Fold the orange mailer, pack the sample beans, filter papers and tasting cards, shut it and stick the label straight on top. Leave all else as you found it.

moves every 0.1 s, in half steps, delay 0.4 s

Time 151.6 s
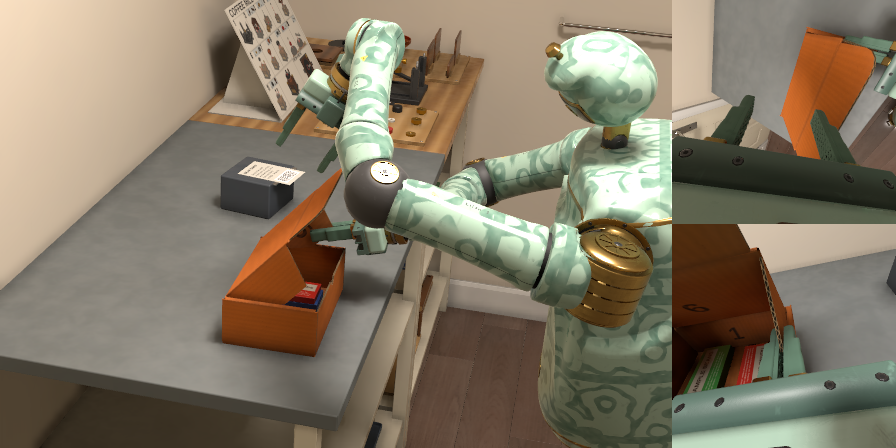C525 R499700676405525518518498598002e580697732 L492660657452587510585549483067e520643586

L500500500
hold
L513510496
L530526493
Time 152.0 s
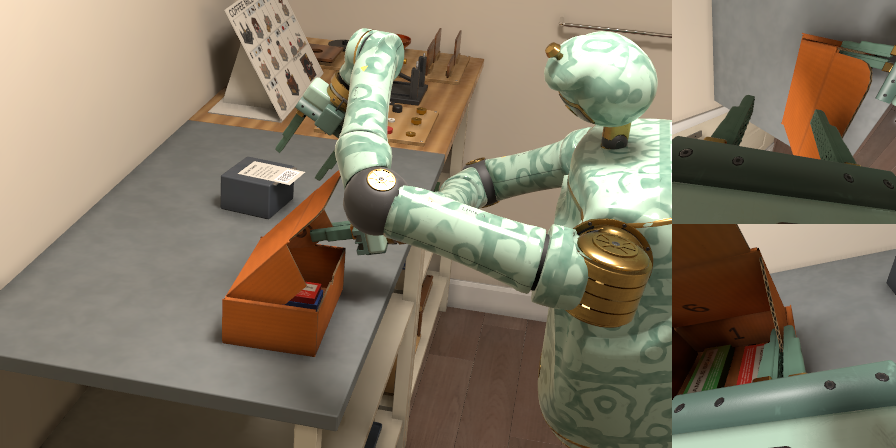C525 R499700676405525518518498598002e580696732 L492662658451587511584550481067e520645587

L534538492
L530542493
L521550496499500496500
L509556498498500491500e495540495
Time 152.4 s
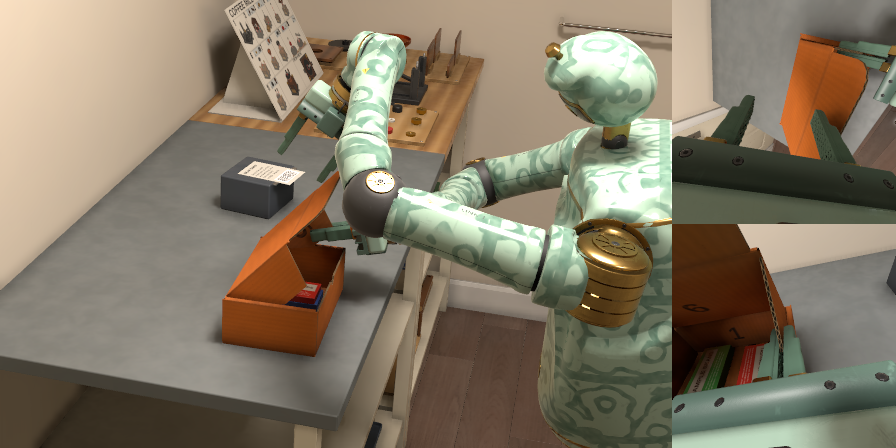C525 R499700676405525518518498598002e580696732 L495665657451587511584550481067e519646585

L496558501498500489500e497546504
L485554503496500489500e499546506
L477546504496500487500
L475538503496500487500
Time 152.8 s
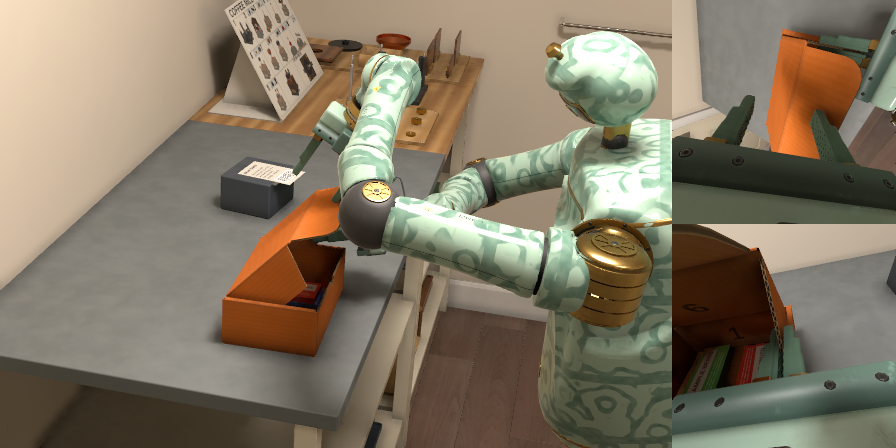C525 R499700676405525518518497598002e580696732 L499674656454588511586548481067e518651583

L477532504498500491500
L479530502499500496500
L487524502
L492512500500500500500
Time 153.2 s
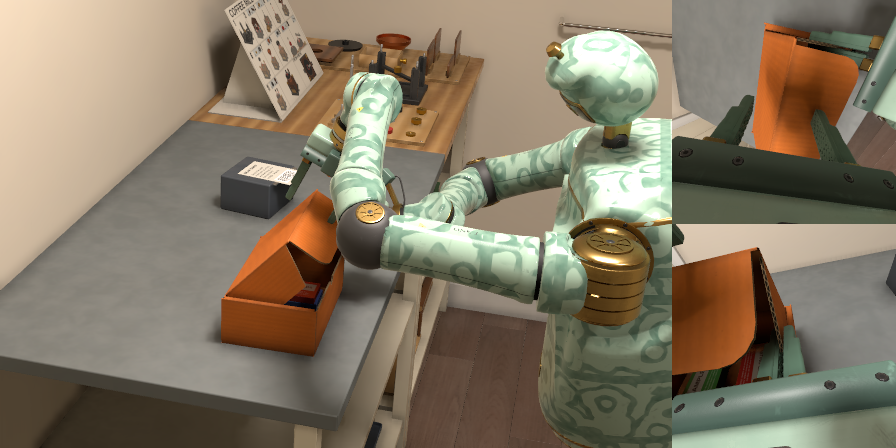C525 R498700676405525518518497598002e580696731 L496684657464593508590537479067e518658585

hold
L498502500
L498502500500500502460
hold
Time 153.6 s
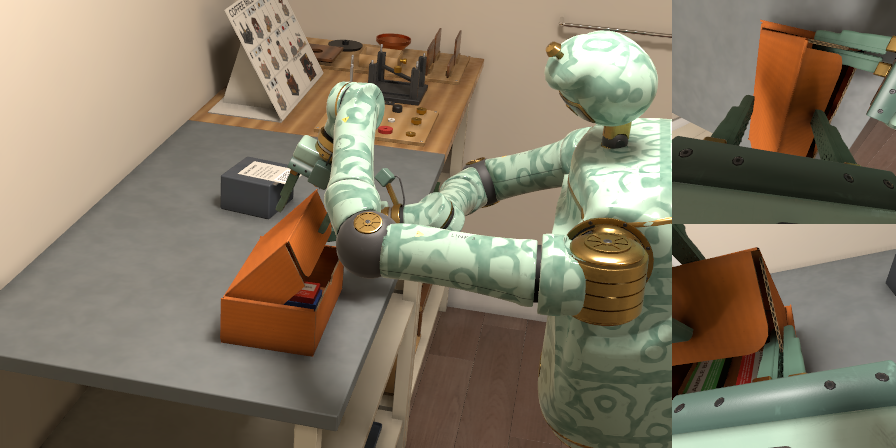C525 R498700676405525518518497598002e580696731 L494687658465594508591535479067e518661586

hold
hold
hold
hold
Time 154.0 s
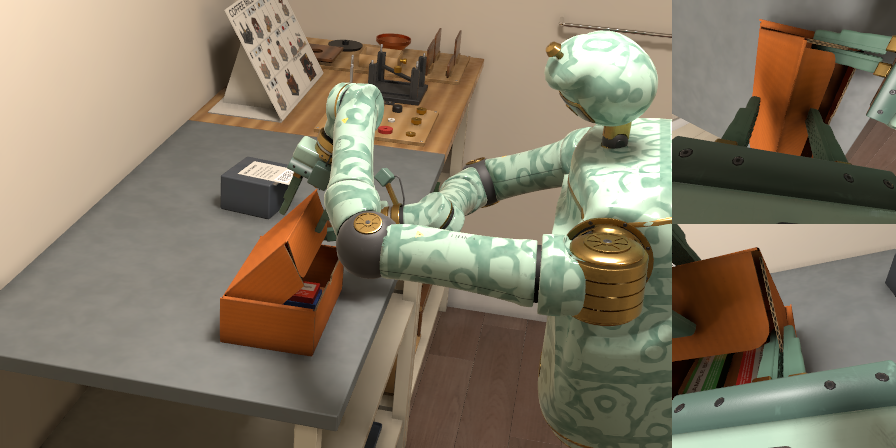C525 R498700676405526519519497598002e580696731 L494688658465593508591536479030e518661586

R500498500500500500500
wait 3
R502500500500500500528 L500500500500500500500
hold
hold
R500498498
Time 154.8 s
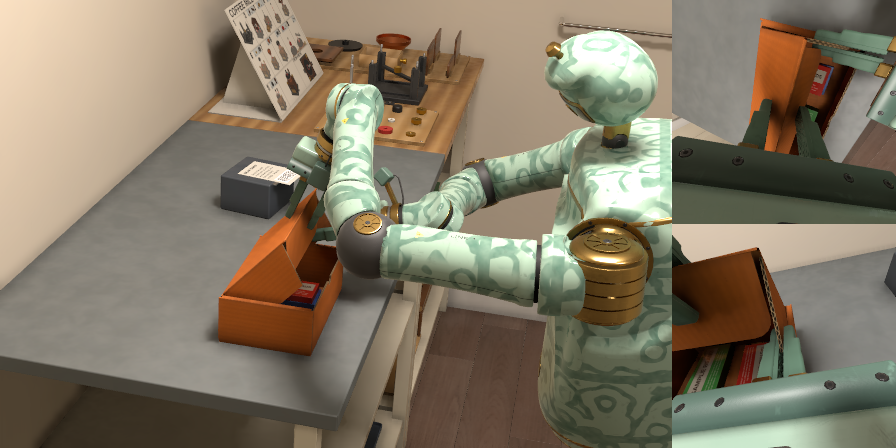C525 R498700676405526519519498598002e580696731 L493687658465593508591536479029e518661586

R505498497502498500500
R528492493
R552486492503496496500
R555482508513490484500e518486526
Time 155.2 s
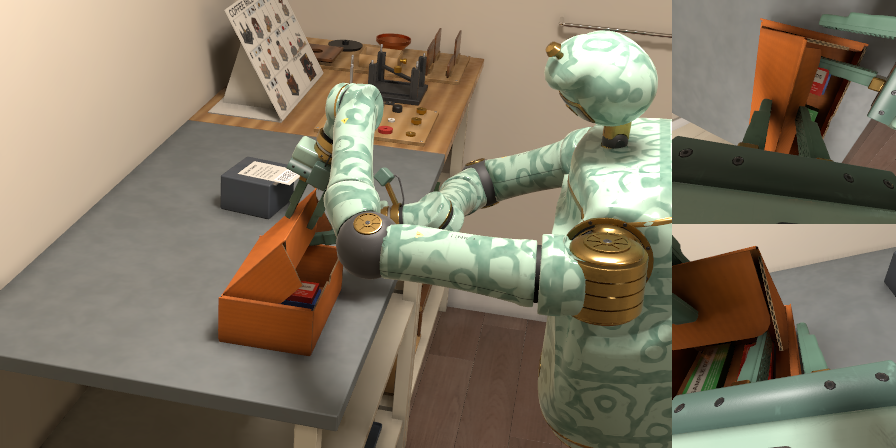C525 R498700676405526519519498598030e580697731 L493687658465593508591536479029e518661586

R544480527526484472500e514452543 L502500498500500502500
R525482541531480463500 L506506499502500509500
R509486549534476460500 L513514496505500519500
R501488551534476458500 L519524495507500528500
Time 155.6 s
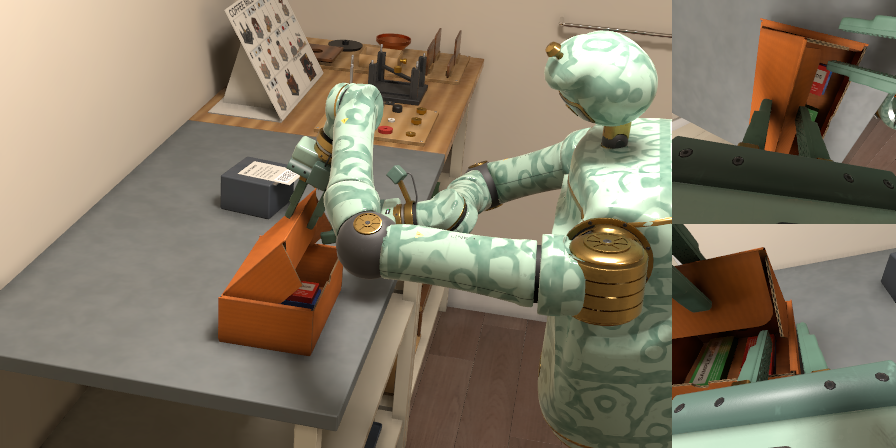C525 R506698676406530517515492599030e583697733 L493687658465593508591536479029e518661586

R499488551534476458500 L519530495508500534500
R497488548534478458500 L519532495507500536500
R497488548532478459500 L517534497507500536500
R499490540527480464500 L515534497508500534500
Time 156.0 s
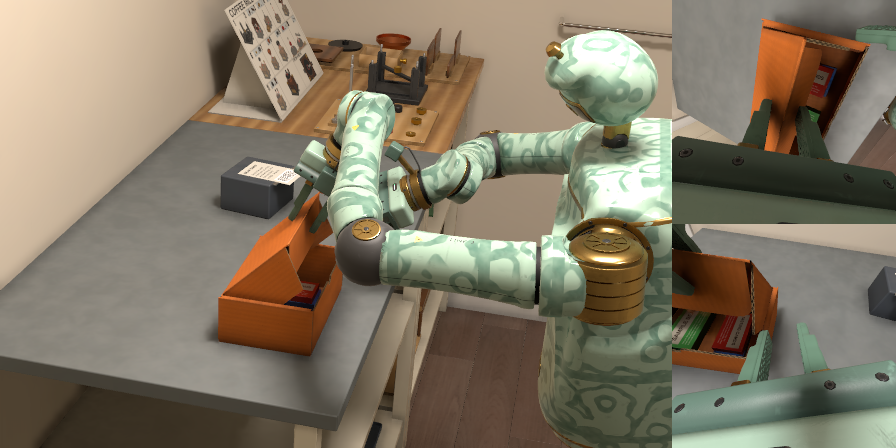C525 R509695685415551512493467594030e586682743 L495690657453588510586548481029e518664583

R500492533521484473500 L515532497509500530500e506544491
R501496518513492484500 L511526498506502523500
L506518499503502517500
L504508501502500509500
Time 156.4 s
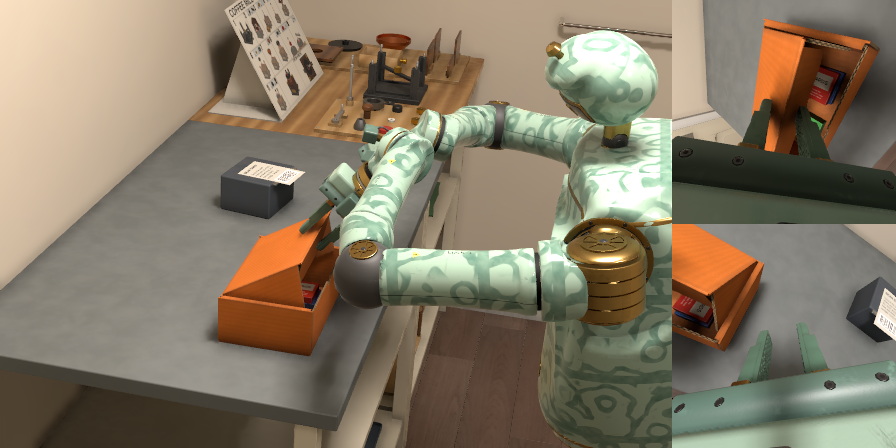C525 R509693695430571513467453582030e586670747 L499697656432572515570570484029e518672580

hold
L502500500
hold
L500500500498500498515
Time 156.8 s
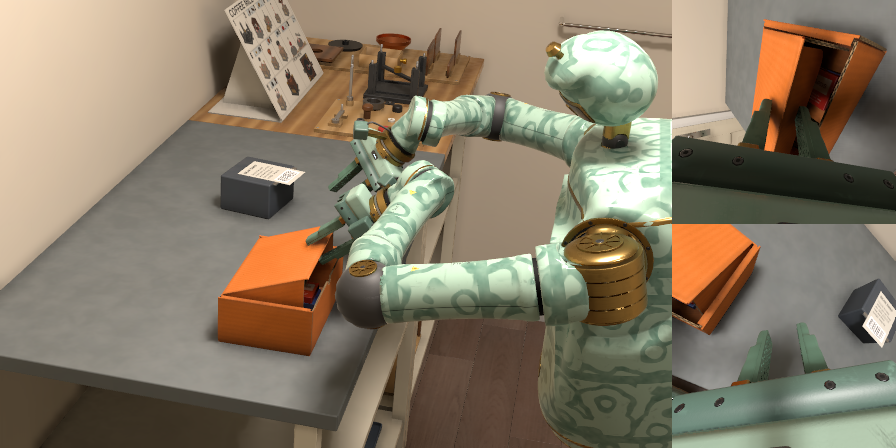C525 R509692697435575515461451578030e586668747 L500700656423561517560579487029e519677579

L500500498496500487500
L501500496495502475500
L503500496492502468500
L505500497491500464500
L509498498491500464500
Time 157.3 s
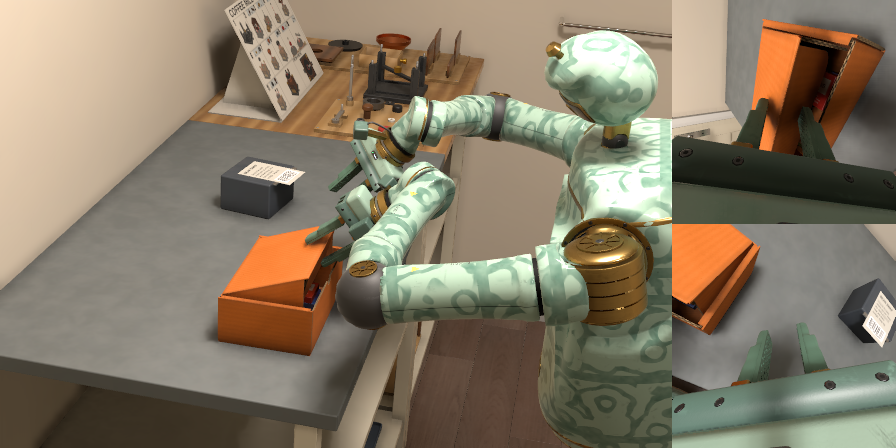C525 R509692697435574515461451578030e586668747 L500701656426565517563576486045e519677580

L509498498493500464500
L511500496493500464500
L513504496491500462500
L513508496491500464500
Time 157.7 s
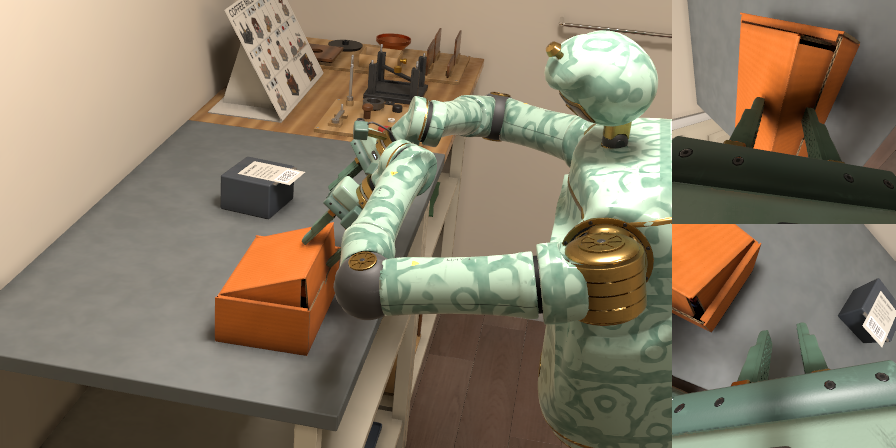C525 R509692697435574515461451578030e586668747 L501700655444582512580557481045e518672580

L513510496491500464500
L513512496493500464500
L511514498494500466500
L509518498493500472500
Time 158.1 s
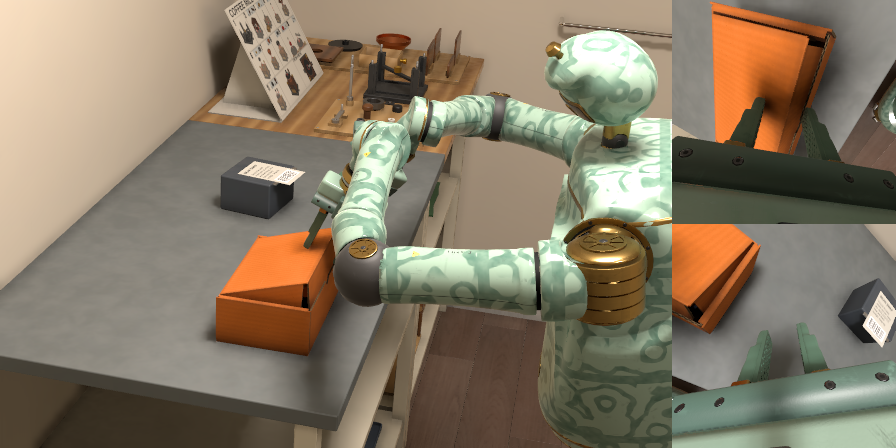C525 R509692697435574515461451578030e586668747 L504701655468595507592532479045e518668582

L507520497494500477500
L504520499495500481500e506514513
L502516498497500485500
L500512500498500489500
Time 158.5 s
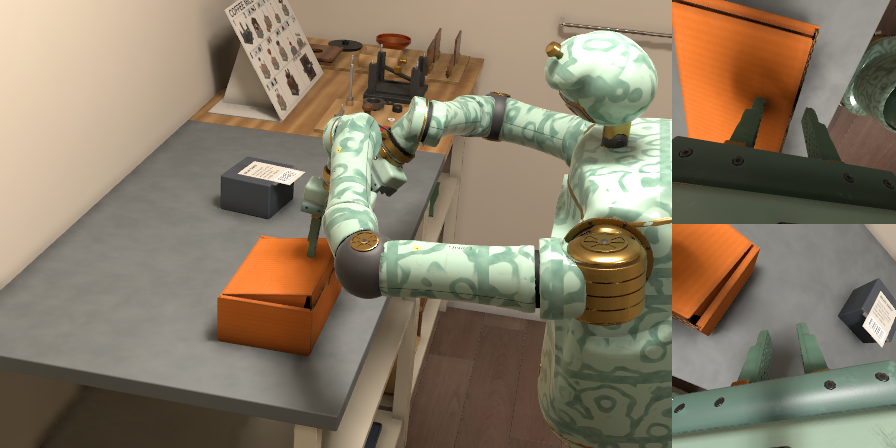C525 R509692697435574515461451578030e586668747 L506704654492600502597508478045e518667584

L500508500497500493500
hold
hold
R497502526513496507500 L499472494
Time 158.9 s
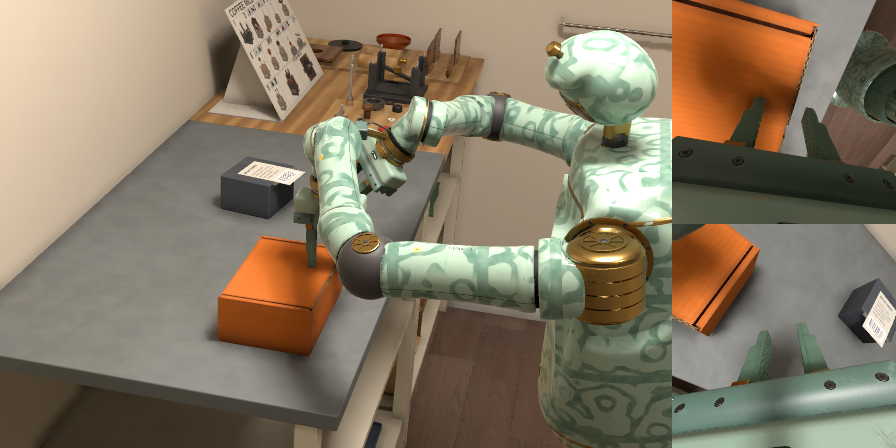C525 R509692697435574515461451578030e586668747 L506707654504600500597496477044e519669586

R494506556526494513500 L497442483502494500500
R491510582536490517500 L489434463505474505500
R488510595545488521500 L479446441506452509500
R487512603549488523500 L472466430508442510500
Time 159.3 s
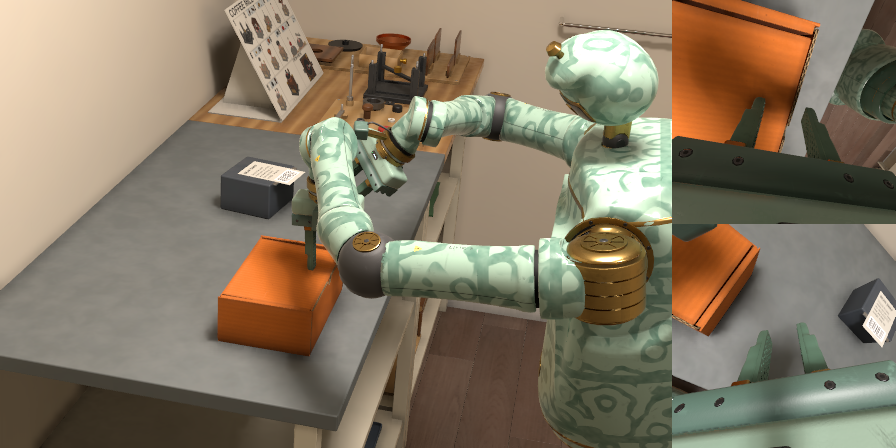C525 R508693699433573517461447575030e587669747 L506706654505600499597494477044e519667586

R486512605548488525500 L472480430510438510500e490488415
R488512610548488525500 L472488430510436510500e495494418
R486512607548488525500 L474488430508436510500e501490421
R483518603546488525500 L474488430508438510500
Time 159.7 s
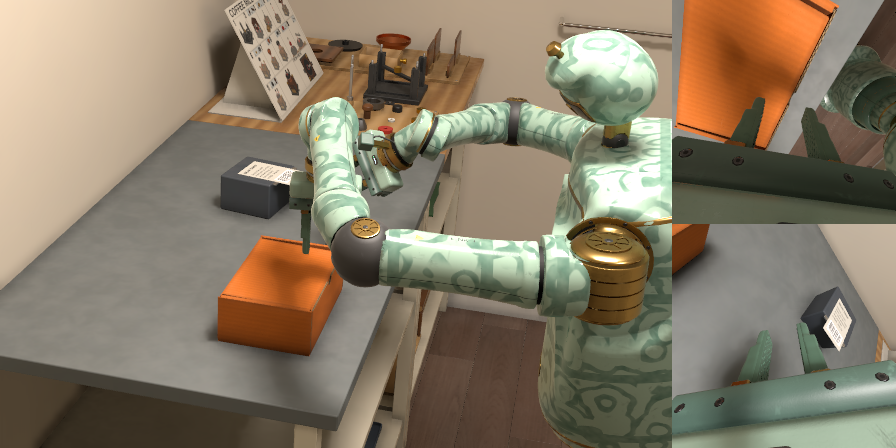C525 R506695718423555531466422553030e599673753 L502694643499600504600501506044e516659573

R480528594543490522500 L474490430508438510500
R478542565528492513500 L472490432510438510500
R478548530511496506500e487516493 L474488434510440510500
R486532510 L479490441506448509500
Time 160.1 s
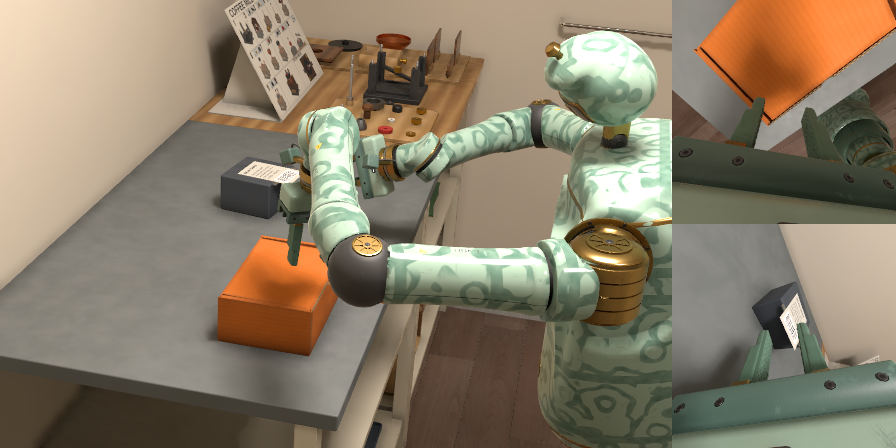C525 R502698741412528539478404520030e613674756 L496692629488599508586506551044e515657556

R495510503 L484492454505458507500
R500502500 L490496476503476505500
hold
hold
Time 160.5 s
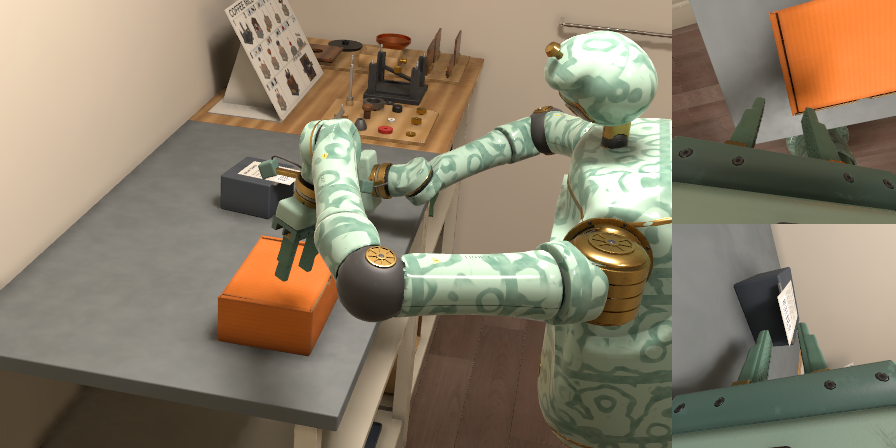C525 R498706750409517538484401506030e613677755 L491690615477597507556507582044e518653542

L502498500
R498498500 L502498498
R487500506
R473504511
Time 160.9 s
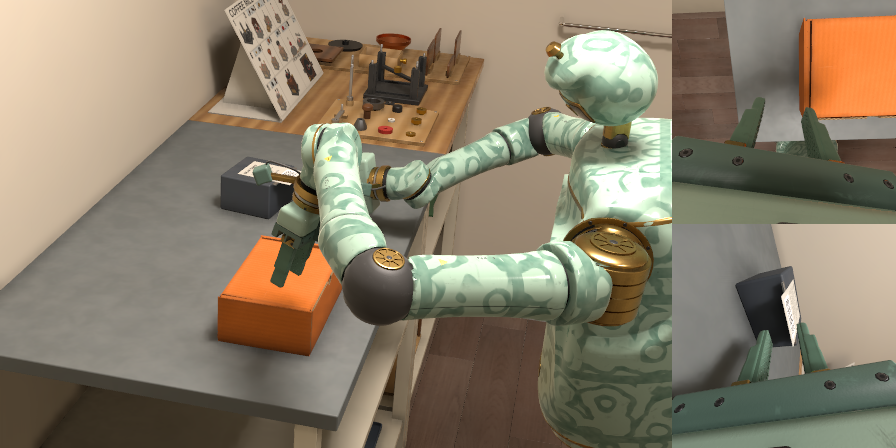C525 R498707750409517539484402507030e613678755 L489690612475597506547507588044e519652540

R467504514
R469502514
R475498514
R480498508
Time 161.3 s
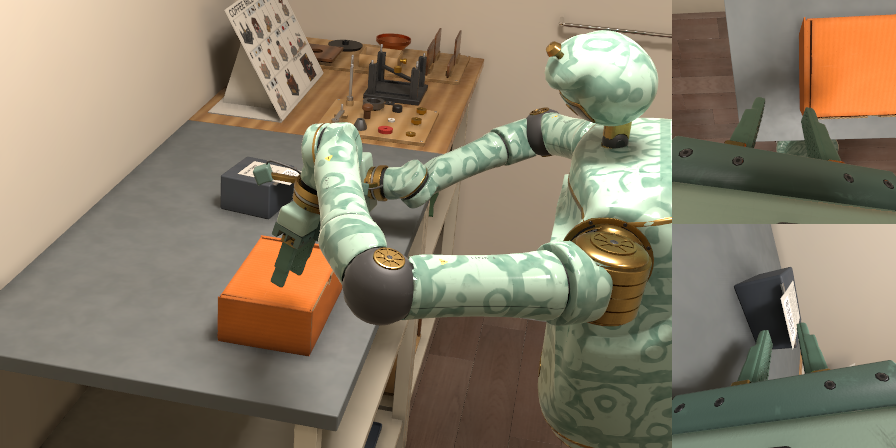C525 R495707752409517539484402507030e611678754 L490690612475597506547507588044e519652540

R489498504
hold
hold
hold
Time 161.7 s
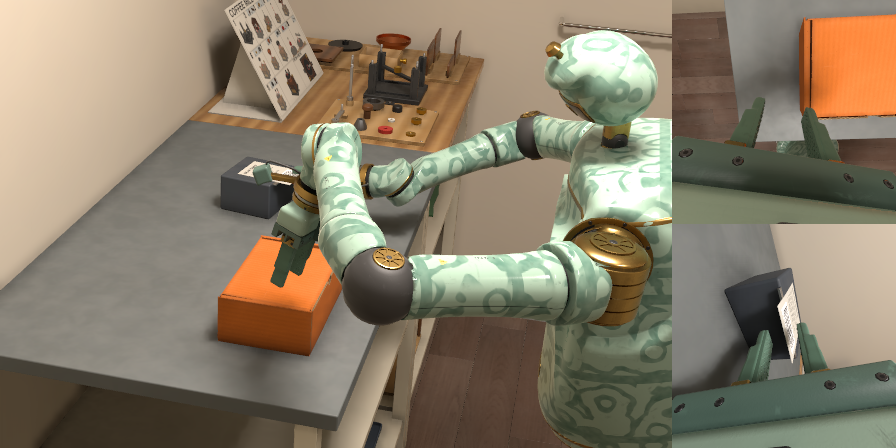C525 R489707754409517539484402507030e606679753 L490690612475597506547507588044e519652540

hold
R500500500500500500470 L502500500500500500460
L502498500500500500460
L500498500500500500473
hold
R507506497
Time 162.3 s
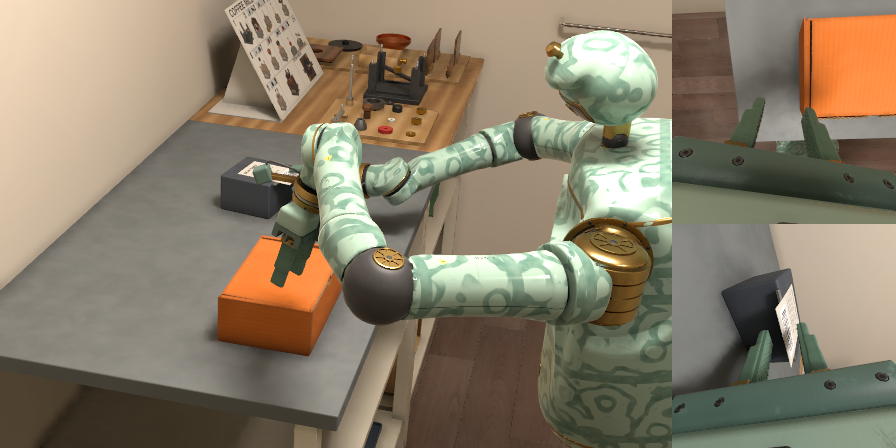C525 R488707754409517539484402507029e606679753 L489690612475597506547507588042e519652540

R516504493
R529484487
R540450481
R535426464
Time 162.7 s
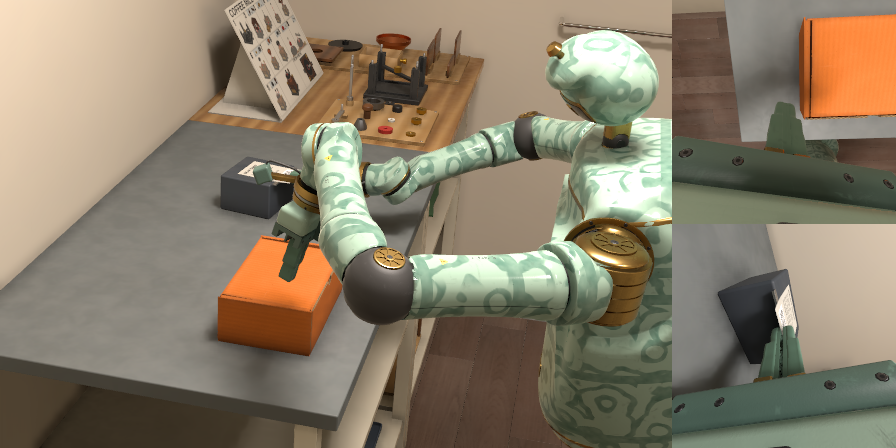C525 R488706754409516539485401507001e606680753 L489689612475597506547507588000e519652540

R520428428500498498500
R508448394500494500500e472494495
R503474376500494500500e454508487
R502486368500494500500
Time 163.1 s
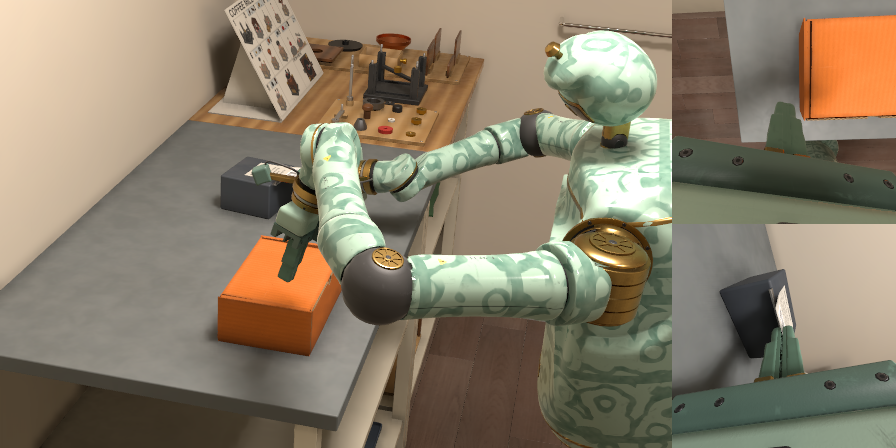C525 R494700752409517539485401507000e611676755 L490689612475597506547507588000e519652540

R500492368500494500500
R501492366500494500500
R500494368500494500500e422538449
R500492368500494502500e420538440
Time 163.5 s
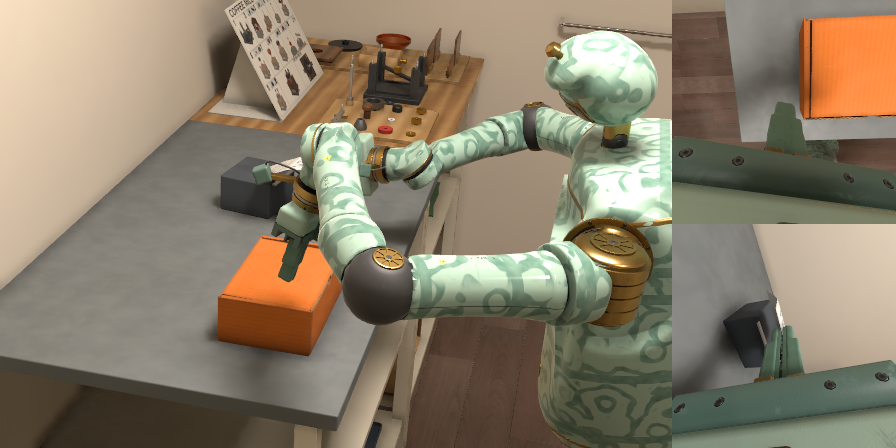C525 R496691729408518536484402506000e602677753 L489689612475597506547507588000e519652540

R500492368502494502500e420542428
R500496368500492500500e424546417
R500492370500492500500e430542407
R500492370500494500500e436540398
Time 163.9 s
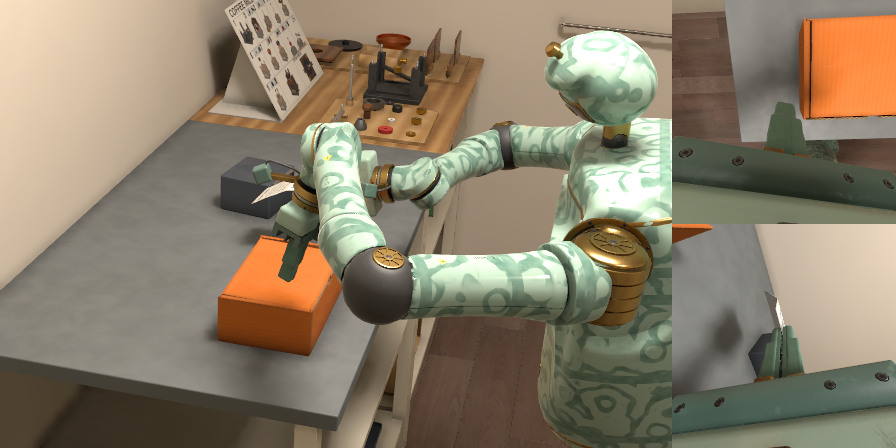C525 R496690701407518532483402506000e586685742 L489689612475597506547507588000e519652540

R502492368500494502500e441534391
R502494380500494502500e454526398 L502500498
R502496401500494500500e467516414
R502496435
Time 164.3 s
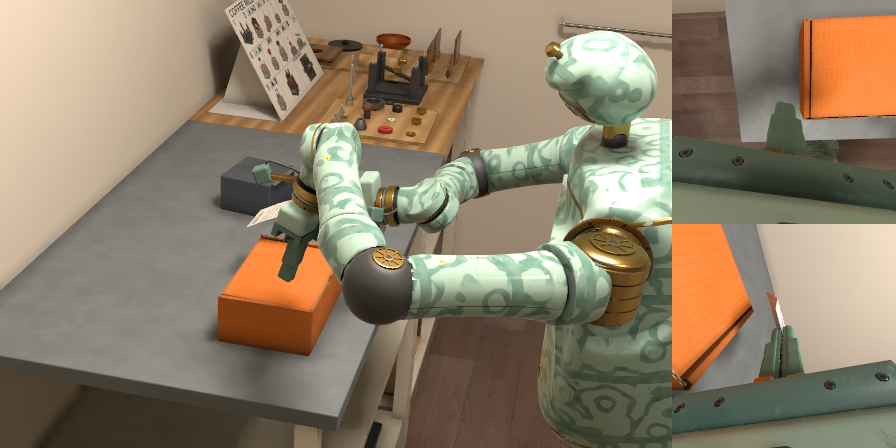C525 R496689674405518527483402505000e571695723 L489689612475597506547507588000e519652540

R502498470
hold
hold
hold
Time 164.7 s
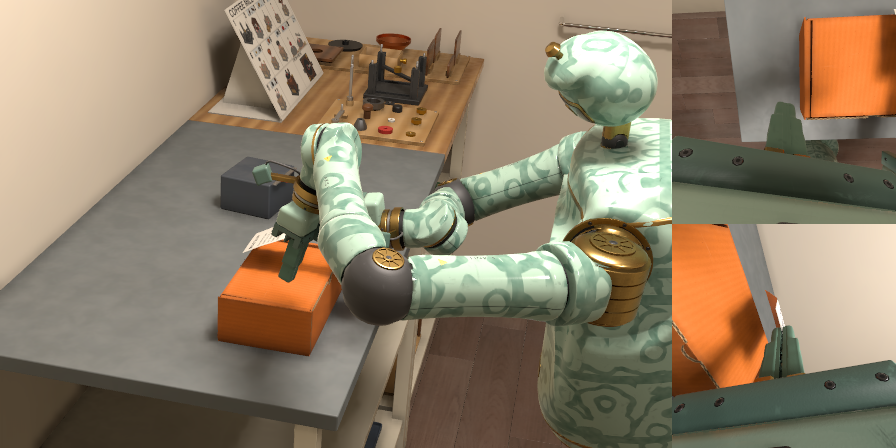C525 R496688650404518523483402504000e563699704 L490690612475597506547507588000e519652540

R504516501 L490502521502496500500
R506534499 L477504545502490498500
R506540501 L467506569502486498500
R508536500 L460506582504482499500
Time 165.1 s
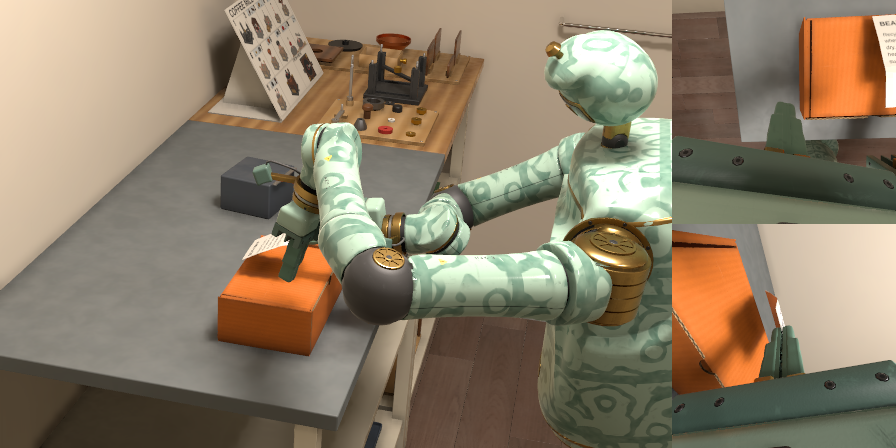C525 R496688648404518523483402504000e563699704 L490690612475597506547507588000e519652540

R511532498 L457508586506480499500e489512590
R513530496 L457510586506482501500
R511526498 L461514586506482501500
R508520500 L469522588506484501500
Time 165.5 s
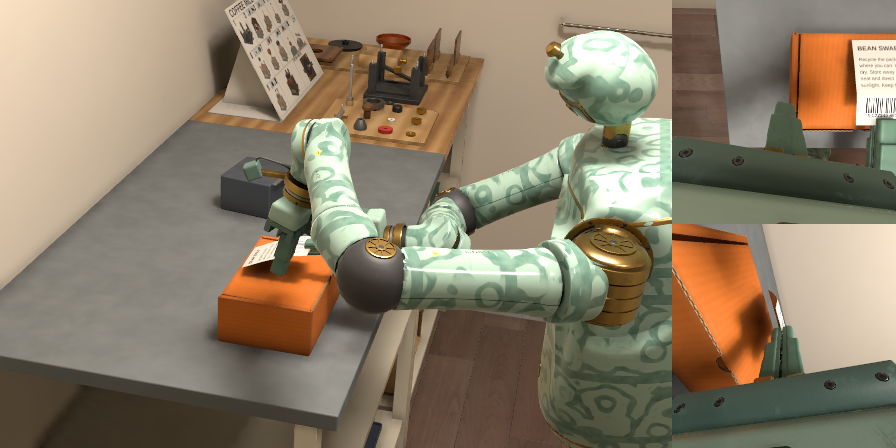C525 R497695648404518523483402504000e565702704 L484691622475597506540505591000e516652554

R504510499 L484538585504490501500
R502502498 L500550573
L505550550502498502500
L505542527
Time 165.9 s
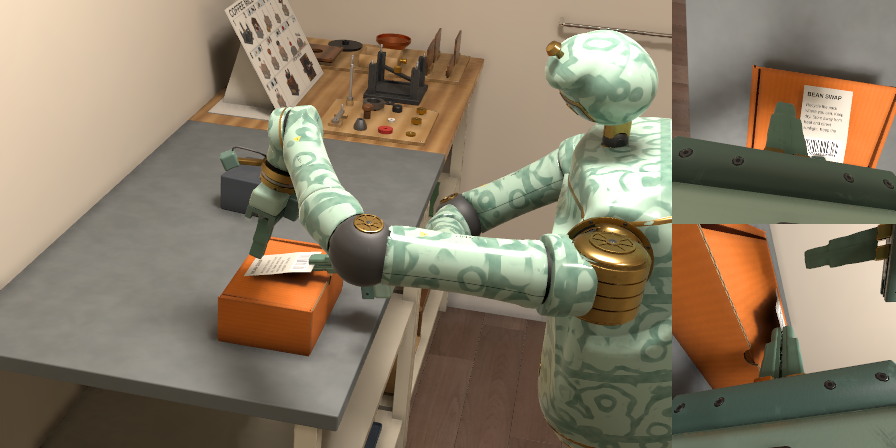C525 R499701648404518523483402504000e568704705 L475694640476597506527501596000e516654574

L502530511
L502518502
L502508500
hold
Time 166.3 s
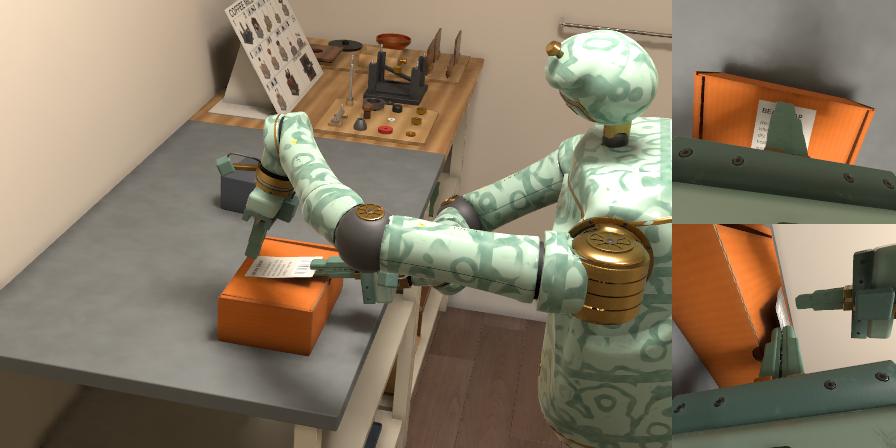C525 R499702648404518523483402504000e568705704 L474704653475597505523500597000e518659586

hold
R502500498502500500512
hold
R502500500500500500500
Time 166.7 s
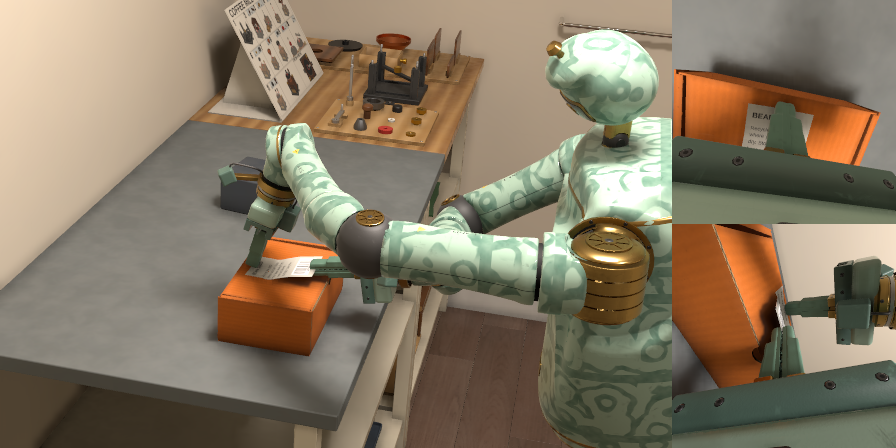C525 R499702648404518523483402504000e568704705 L475706654475597506524500597000e518661586

Re493496503
R513496498
R532488492
R554488486
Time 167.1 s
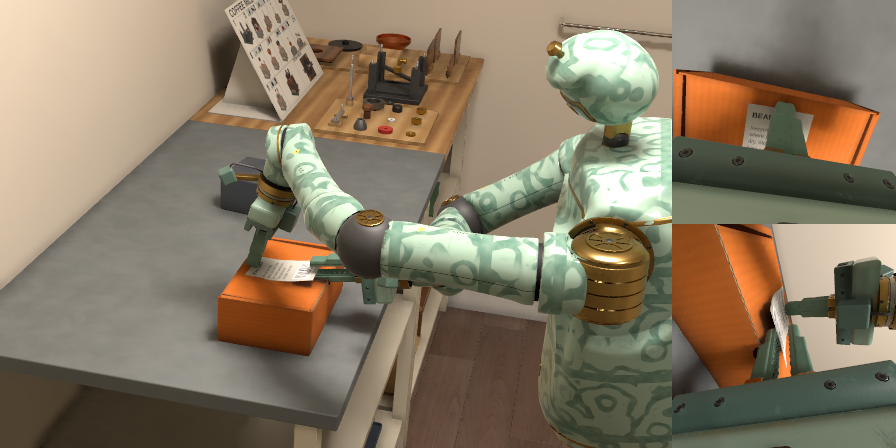C525 R499702647404517523483402504012e568705704 L475706654474596506524500597000e518661586

R564492484
R555510488
R530536493e519518497
R506552499e510504510
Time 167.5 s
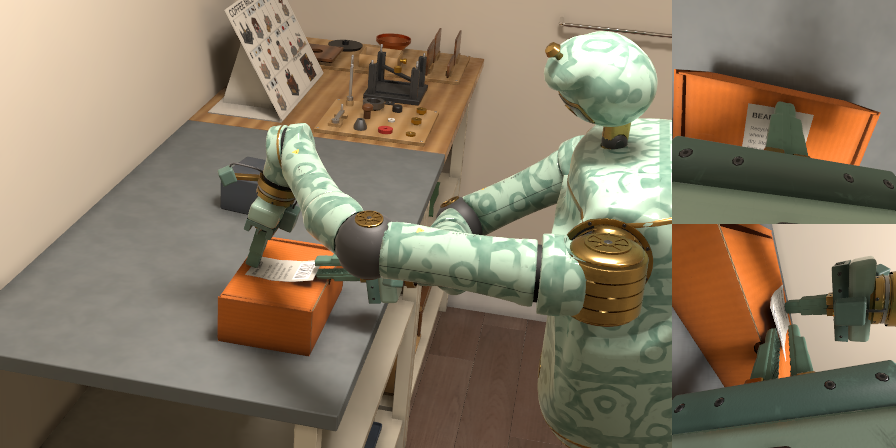C525 R504700646404518523483402504012e569708703 L475706654474597506524500597000e518661585

R489552504e504496513
R478542506e496492511 L507506497
R472522507 L517506495
R477506506 L532508492
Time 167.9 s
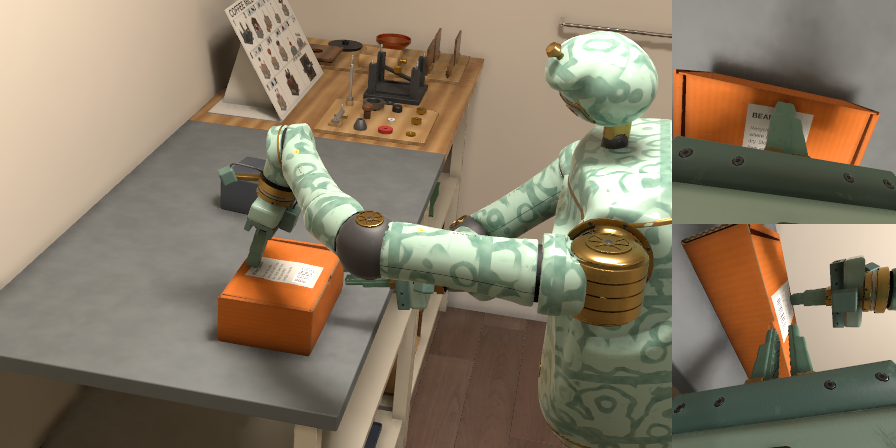C525 R513705644404517523483402504012e573713702 L475706654474596506524500597000e518661585

R487500502 L543508488
L551508487
L554508486
L554508486
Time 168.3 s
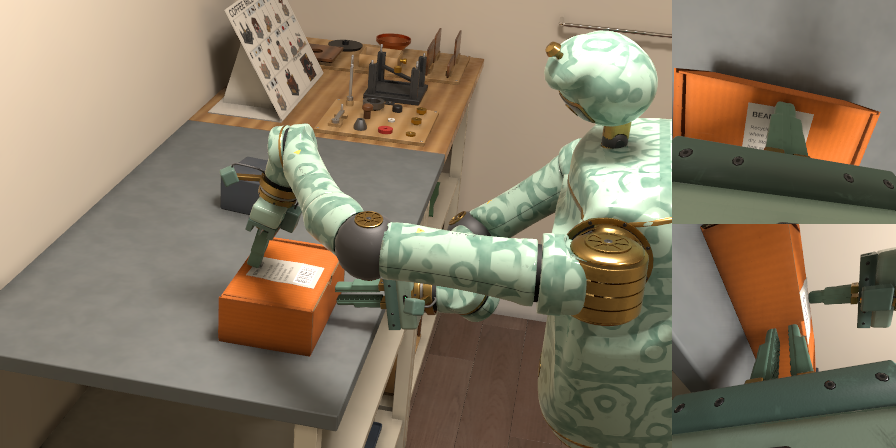C525 R508712645404517524483401504012e572711704 L476706654474596506523500597000e517661583

R498500502 L552508485
L551508487
L553508488
L551508487
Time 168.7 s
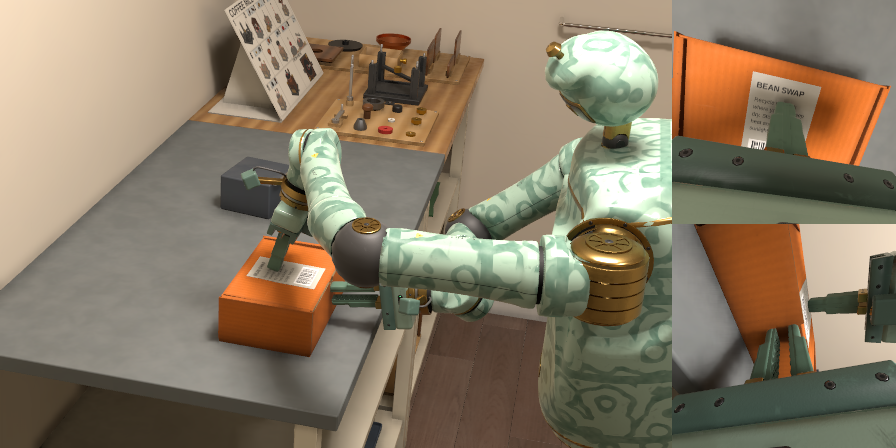C525 R508712645404517523483401504012e572710704 L486707651474596506524500597000e516660577

L543506488
L530506491
L517506495
hold
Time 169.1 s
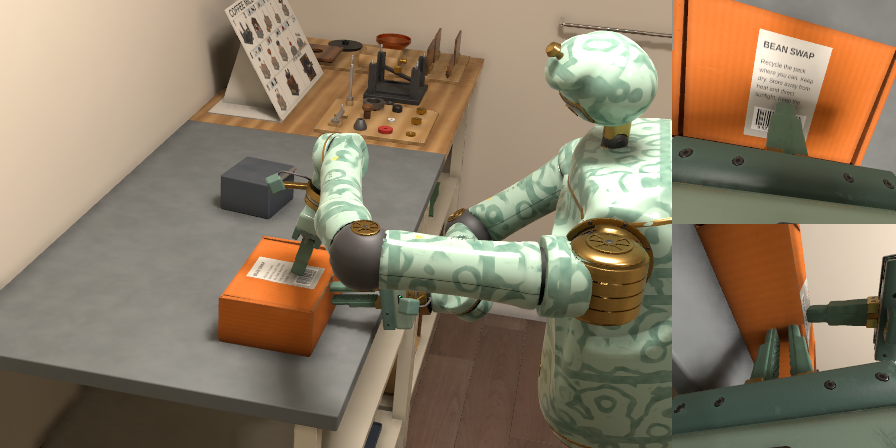C525 R508712645404517523483402504012e572711704 L496707649473596506523500597000e515659573

hold
hold
R521490496500500502528 L503472496500500498540
R540476491501500506500 L502442488500500498540
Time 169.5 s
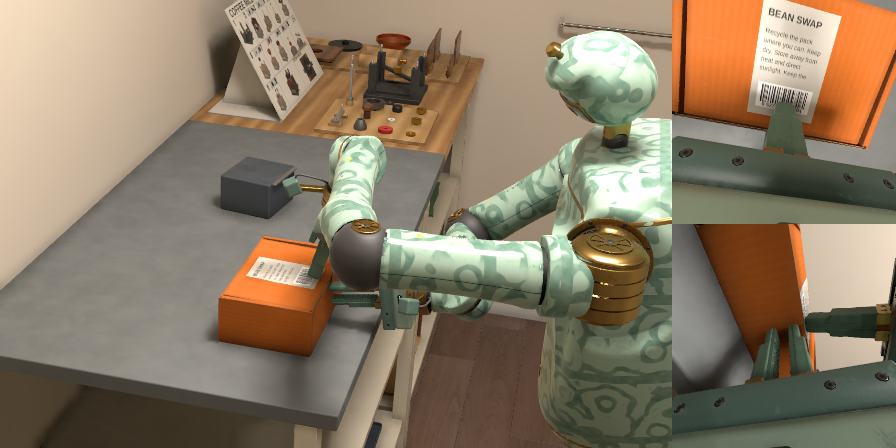C525 R507712645404517523483402504012e572710704 L500707648474596506523500597000e515658572

R539448489506500522500 L505432450500500500540
R524422492509500538500e484486497 L509446406500500500540
R511410494512500547500e473470503 L511464378500500500540
R507412495512500547500e471464505 L512476372498500500540
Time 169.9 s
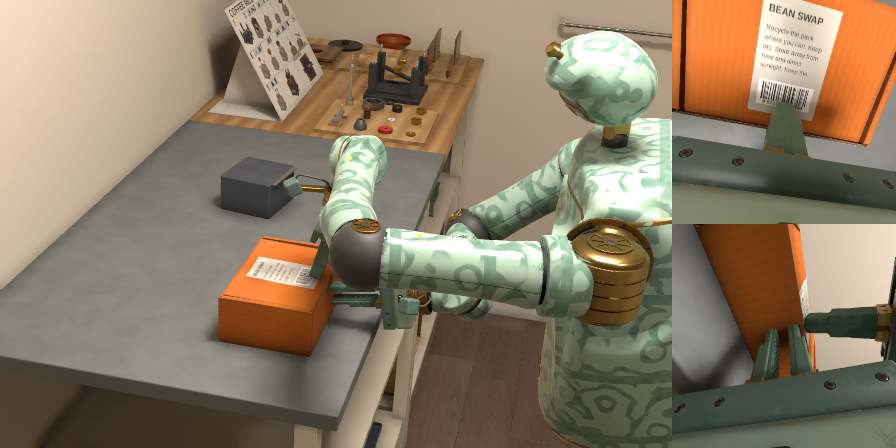C525 R511710645404516523485401504040e574712703 L501702647475597506523500597000e515654571

R506422499510500543500e473466503 L514478370498500500540
R506440499508500532500e479472504 L515480368498500500540
R504466499505500517500 L513480366498500498540
L512480370498500498531
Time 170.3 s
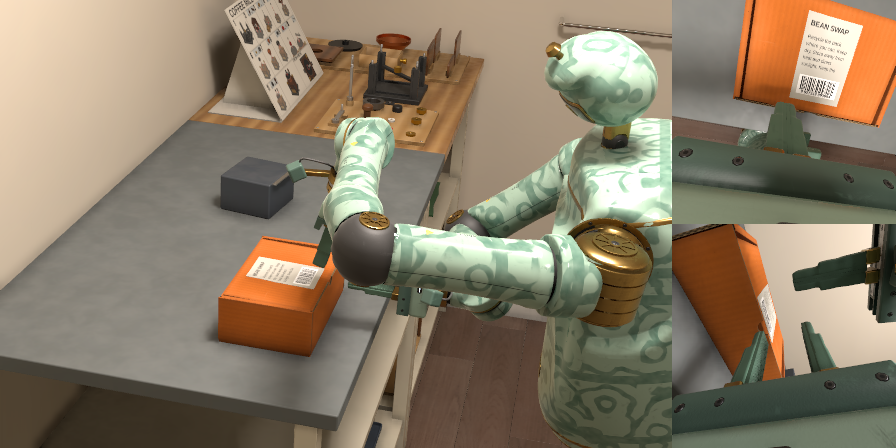C525 R515695644403489524511401497040e569708703 L502693628474596507524499597027e517648549

R502498500500500502500 L510484390e558508405
L508488414e550510428
L505494450e530508461
hold
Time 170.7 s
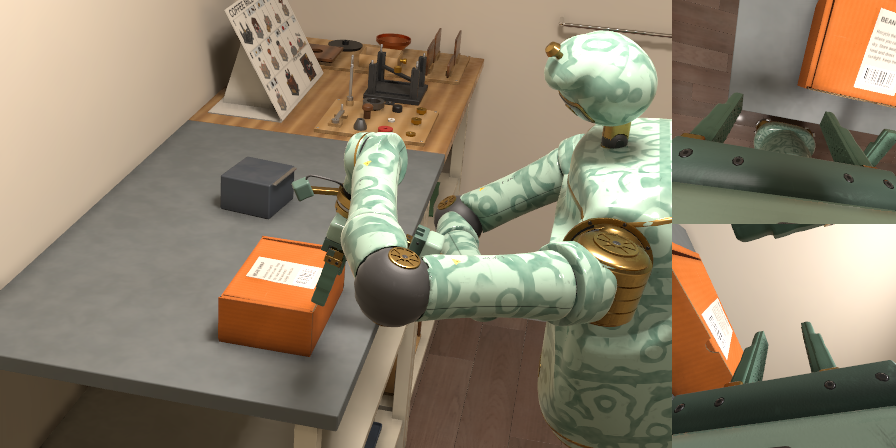C525 R516685643407469522530405493040e566704704 L505689598475596507524499597110e527648523

R500500502
hold
hold
hold
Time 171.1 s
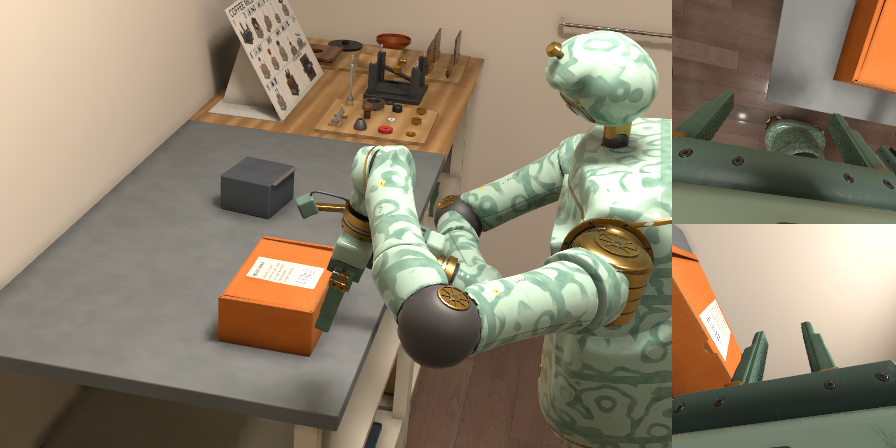C525 R516685643408469522530405493040e566704704 L507687586475597507524499597110e534650513

hold
L500500498
hold
hold
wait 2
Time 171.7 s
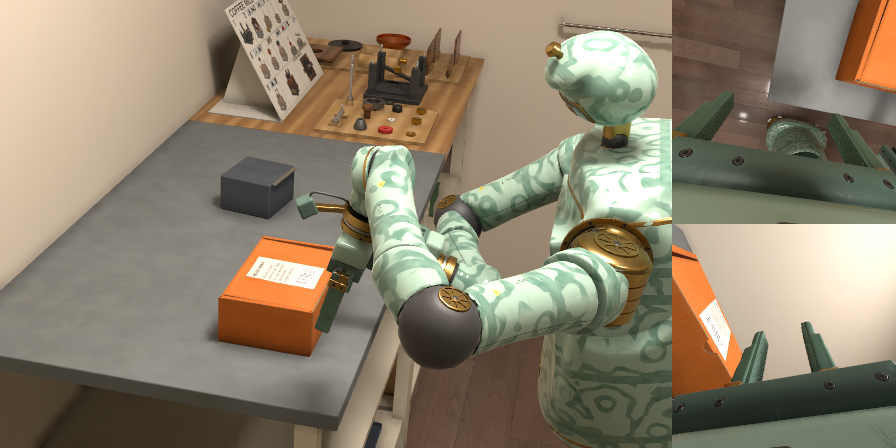C525 R515685644408469522530405493040e567704704 L507687586475597507524500597110e534650513

hold
hold
hold
hold
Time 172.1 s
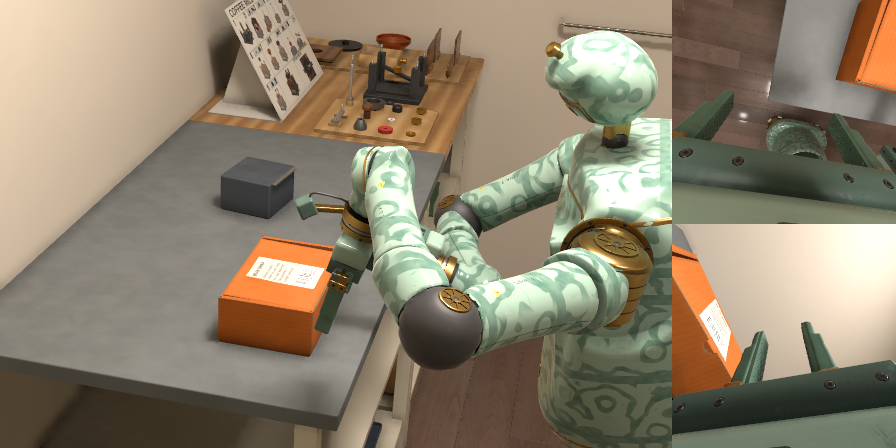C525 R515685644408469522530405493040e567704704 L506687586475597507524500597110e534650513

hold
hold
hold
hold
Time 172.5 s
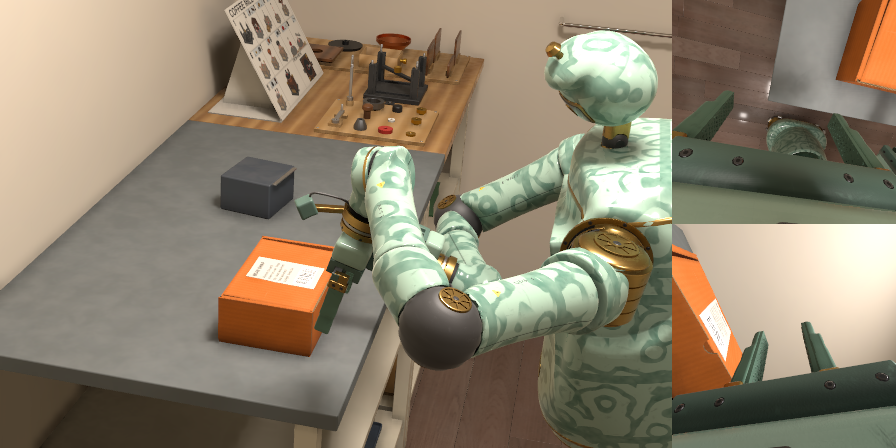C525 R515685644408469522530405493040e567704704 L506687586475597507524500597110e534650513

hold
